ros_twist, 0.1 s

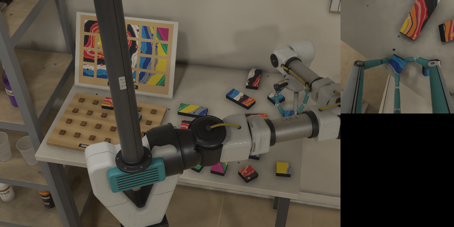R 378 -646 19, 0 0 -100, 95 -32 0, 53, tips 0 -32 200, 29 16 200, -29 17 200. Base. Camera -806 60 1356, 70 -15 -70, -26 -96 -6

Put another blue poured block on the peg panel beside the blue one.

twist: {linear: {x: -0.001, y: 0.004, z: 0.007}, angular: {x: 0.00, y: 0.00, z: 0.00}}
gripper: {position: 0.036}
thumb: {thumb_x: 0.000, thumb_y: 0.028, thumb_z: -0.008}
index: {index_x: -0.034, index_y: -0.017, index_z: -0.013}
middle: {middle_x: 0.034, middle_y: -0.019, middle_z: -0.013}
cmd_vel: {linear: {x: 0.000, y: 0.000}, angular: {z: 0.00}}
